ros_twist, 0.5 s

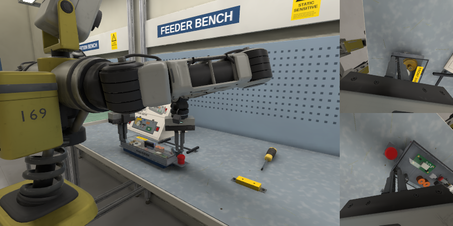R 380 -150 66, 1 0 -100, -61 79 0, 7. L 350 134 63, 0 0 -100, 97 -25 0, 8. Base. Camera -221 -506 343, 82 54 -20, 55 -83 0

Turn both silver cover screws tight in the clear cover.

right_twist: {linear: {x: 0.000, y: 0.000, z: -0.001}, angular: {x: 0.01, y: 0.00, z: -2.18}}
right_gripper: {position: 0.000}
left_twist: {linear: {x: 0.000, y: 0.001, z: 0.000}, angular: {x: 0.01, y: 0.00, z: -2.24}}
left_gripper: {position: 0.000}
cmd_vel: {linear: {x: 0.000, y: 0.000}, angular: {z: 0.000}}
